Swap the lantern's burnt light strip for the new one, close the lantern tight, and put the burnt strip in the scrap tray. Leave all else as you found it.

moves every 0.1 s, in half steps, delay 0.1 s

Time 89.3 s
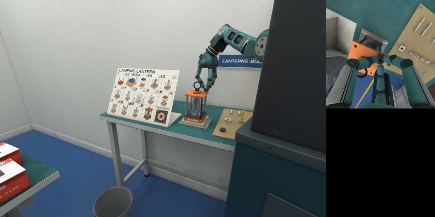C521 R554546448500600499573500432017t500483652i514508653m485508653e582502374

R498510500502550500500
R498518502500490500500
R500516500498436500500
R502514498498404500500
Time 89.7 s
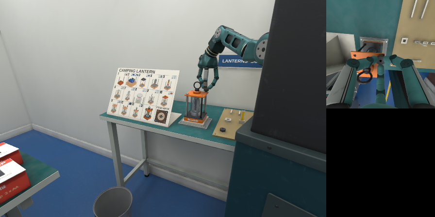C521 R554547448500600501571500430017t500483652i514508652m486508652e582502373

R500512500498390500500
R500510500498396500500
R500502500498448502500
R500492500498508502500i501500501
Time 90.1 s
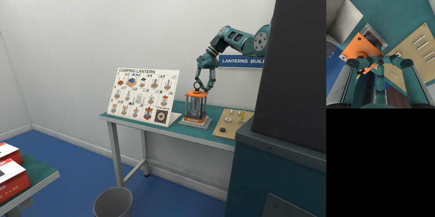C521 R554547449500600501599500484017t500483652i514508652m485509653e583497381

R500492498498562500500
R498496498500594500500
R498498498500606500500
R498500498502600502500i500500499
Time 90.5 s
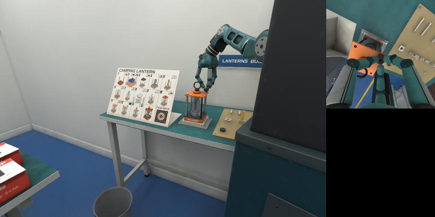C521 R554546448501600499573499432018t500483652i515509653m485508653e582502374

R498510500502548502500
R500518500500488500500
R502516500498438498500
R500512498498404500500i500500501
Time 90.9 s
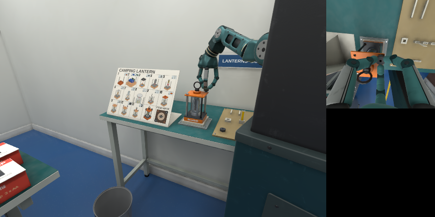C521 R554547448501600500571500430017t500483652i515508652m485508652e582502373

R500512500498390500500
R500510500498398500500
R500500500498448502500
R500492500498508502500i500500501
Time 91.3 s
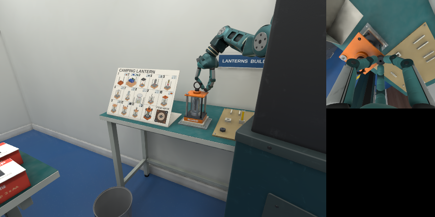C521 R554547449501600501599500484018t500483652i515508652m485509653e583497381

R500492498498560502500
R500496498500594500500
R501498496500608500500
R498500498502600500500
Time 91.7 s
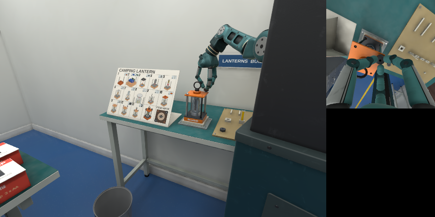C521 R555546448501600499573499431017t500483652i515508653m485508653e582502374

R496508499502548500500
R498518502500488500500
R502516500498436500500
R502514498498404500500
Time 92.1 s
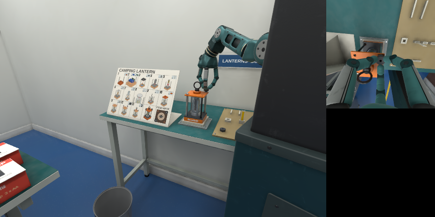C521 R554547448501600500571500430017t500483652i514508652m485508653e582502373

R500512500498390500500
R500510500498396502500
R500502500498448502500
R498494500498510502500
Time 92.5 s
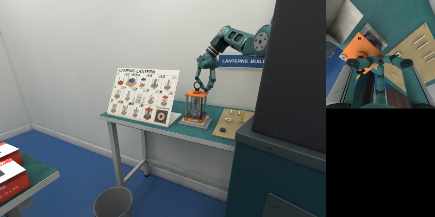C521 R554546449500600501599500485017t500483652i514508652m485509653e583497381

R498492500498562500500t500501500
R500496498500592500500
R501498496500606500500
R498500498500600502500
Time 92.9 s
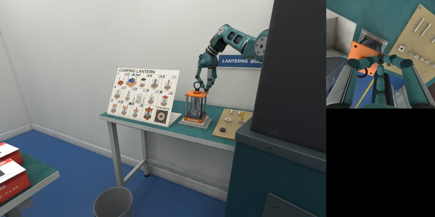C521 R555546448501600500573499432017t500484652i515508653m485508653e582502374

R498508500502550502500
R498518502502490500500
R500516500500436498500
R500512498498404498500t500499501
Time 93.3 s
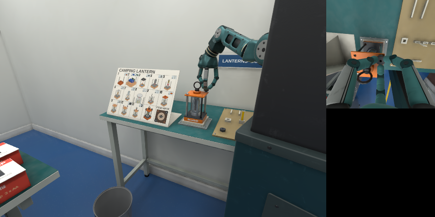C521 R554547448500600501571500430016t500484652i514508653m485508652e582502373

R500512500498390500500
R500510500496396501500
R500502500498448502500
R500494500498508502500t500499501
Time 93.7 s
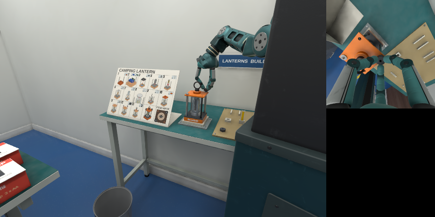C521 R554546449500600501599500484017t500484652i515508653m485509653e583497381

R500492498498562500500
R500496498498594500500t500499500
R499498496500606500500
R498500498502600500500
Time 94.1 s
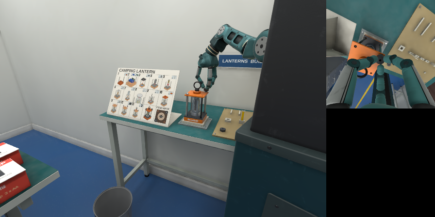C521 R555546448501600499573499431017t500483653i515508653m485508653e582502374

R498510500502548500500
R498518502500488500500t500501500
R502516500500436500500
R502514498498404500500
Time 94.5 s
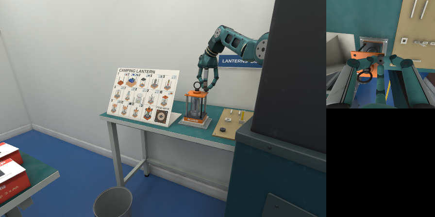C521 R554547448500600501571500430017t500483653i515508652m485508653e582502373

R500514500498390500500
R500512500498396500500
R500502500498448502500
R500494500496510501500
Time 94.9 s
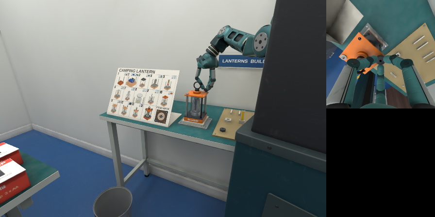C521 R554546449500600501599500485017t500483653i515508653m485509653e583497381

R500494500498562502500
R500496498500594500500
R499498496500606500500
R498498498500598500500
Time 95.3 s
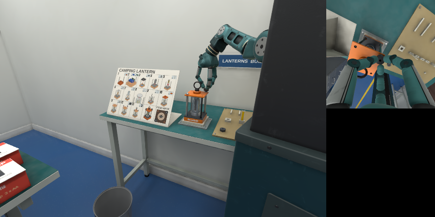C521 R554546448501600500573499431017t500484653i515508653m485508653e582502374

R498508500502548502500
R498518502502490500500
R502518500498438500500
R502514498498404500500t500499500
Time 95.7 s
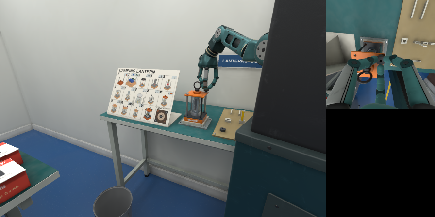C521 R554547448500600501571500430017t500484653i514508652m485508653e582502373

R500512500498390500500
R500510500498396500500
R500502500498448502500i501500500
R498492500498502502500
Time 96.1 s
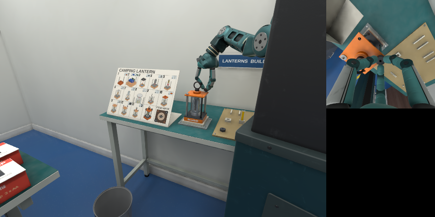C521 R554546449500600501599500484017t500483652i514508652m485509653e583497381

R498492498498516500500
hold
hold
hold
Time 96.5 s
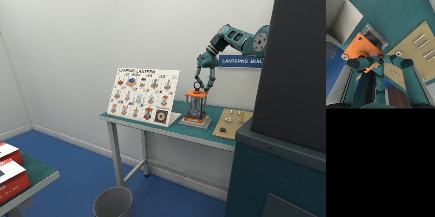C521 R554545448500600500597500477017t500483653i515509652m485508653e583497380

R502500500500544500500
R502500500500590500500
R498500498500608500500
R498500498502600500500
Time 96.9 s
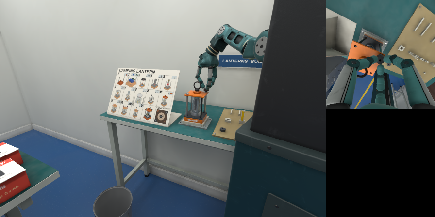C521 R554546448501600499573499432017t500483653i515509652m485508653e582502374

R498508500502550500500
R498518502502490500500
R502516500500438500500
R502512498498406500500
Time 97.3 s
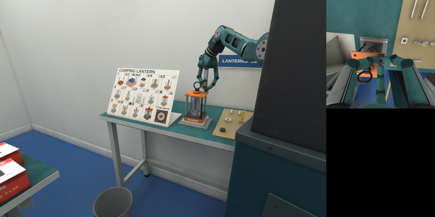C521 R554547448500600501571501430017t500483652i515509652m485508653e582502373

R502512500498392500500
R500510502498398500500i500500501
R500502500498448502500
R500492500498508502500
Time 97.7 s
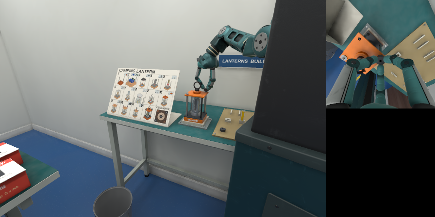C521 R554546448500600501599500483018t500483652i515509652m485509653e583497381

R500492500498560500500
R498496498498592500500
R499498496500606500500
R498500498502598500500
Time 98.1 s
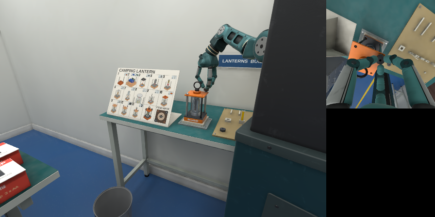C521 R554545448501600499573499431017t500483653i515509653m485508653e582502374

R498510500502548500500
R500518502500488500500
R502516500498438500500
R502512498498406500500
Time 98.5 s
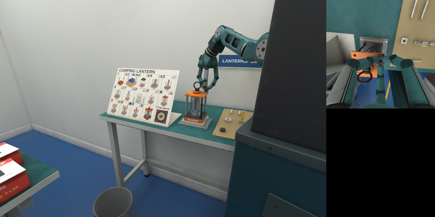C521 R554547448500600500571500430017t500483652i515508652m485508653e582502373

R500512500498392500500
R500510500498398502500
R500500500498448502500
R500492500498508502500
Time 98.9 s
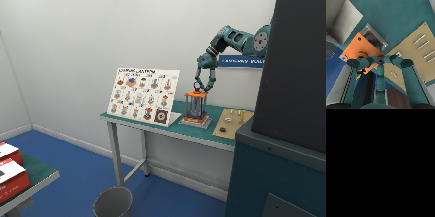C521 R554546449500600501599500484018t500483652i515508653m485509653e583497381

R500492498498562500500
R500496498500594500500
R499498496502604500500
R498500498502596500500
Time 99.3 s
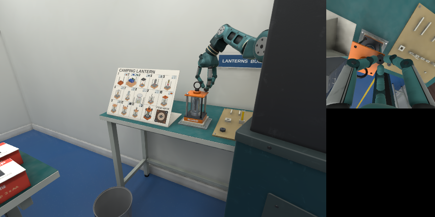C521 R555545448501600500573500431017t500483653i515509653m485508653e582502374

R498510500500548502500
R498518502500490500500
R500516500500438500500
R500512498498404500500
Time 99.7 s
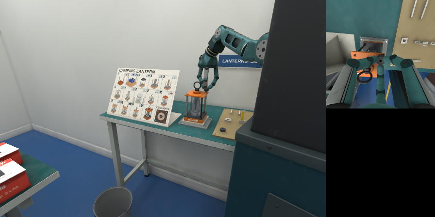C521 R554546448500600501571500430017t500483652i515509652m485508652e582502373

R502512500498392500500
R500510500498398500500
R498502500498448502500
R500492500498508502500
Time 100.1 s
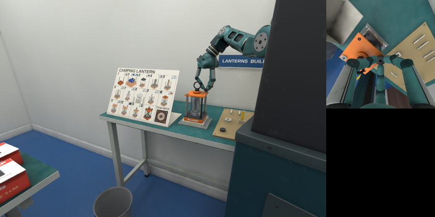C521 R554546449500600501599500484018t500483652i515509653m485509653e583497381

R500492498498560500500
R500496498500592500500
R499498496500606500500
R498500498500600502500
